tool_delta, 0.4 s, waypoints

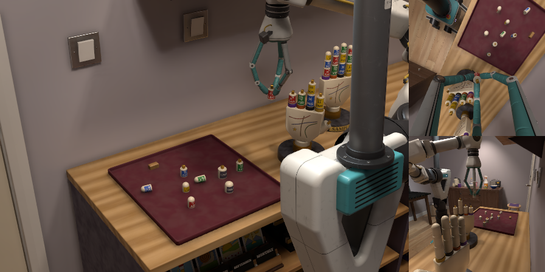R 176 623 1341, -1 100 -1, -54 0 84, 13, tips 0 -13 198, 12 7 199, -11 7 199. Base. Camera 873, 0 49 87, 100 1 0

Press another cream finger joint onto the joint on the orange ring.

R392513466499499525487t500517494i477486490m523486489 B500500500
